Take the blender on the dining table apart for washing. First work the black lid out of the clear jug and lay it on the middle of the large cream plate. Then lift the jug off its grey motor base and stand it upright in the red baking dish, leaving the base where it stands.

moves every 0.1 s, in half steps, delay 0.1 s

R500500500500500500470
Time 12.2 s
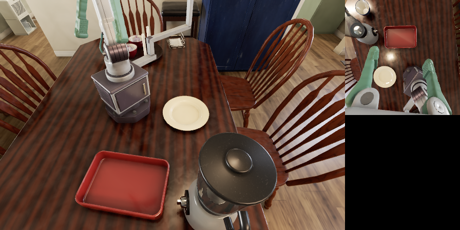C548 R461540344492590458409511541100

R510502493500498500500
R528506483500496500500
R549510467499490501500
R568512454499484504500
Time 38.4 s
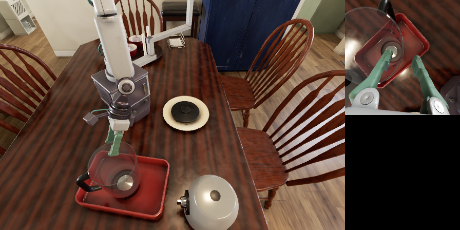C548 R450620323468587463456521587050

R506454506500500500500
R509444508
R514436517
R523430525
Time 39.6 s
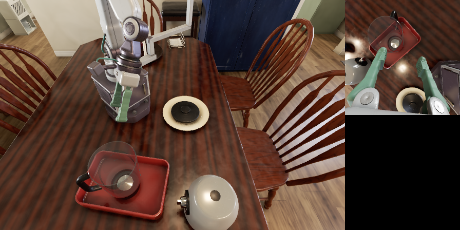C548 R460590335469587462456522587069

hold
hold
hold
R500502500
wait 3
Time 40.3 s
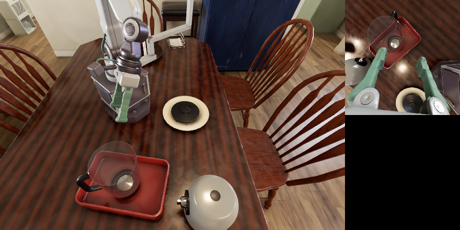C548 R460590335469587462456522587069

hold
hold
hold
hold
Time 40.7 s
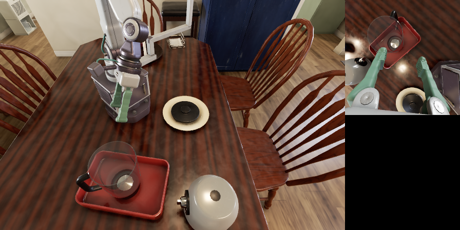C548 R460590335469587462456522587069

hold
hold
hold
hold
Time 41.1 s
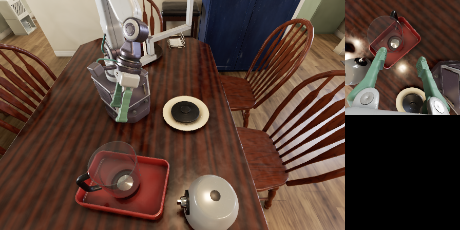C548 R460590335469587462456522587069

done
